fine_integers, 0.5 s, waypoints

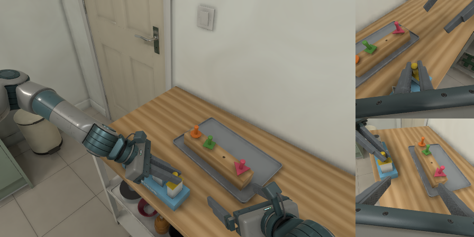R 507 -273 155, 60 52 -62, 65 -76 0, 128. L 522 -94 120, 33 -68 -65, -90 -44 0, 16. Camera 131 -259 719, 70 29 -65, 39 -92 1
50739,-27312,15485,-24163,-9000,-11772,12752,52161,-9437,12035,21300,-13308,9725,1630

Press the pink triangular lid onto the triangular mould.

50750,-27319,15463,-24162,-9002,-11770,12800,52143,-9366,12090,21333,-13317,9663,3630
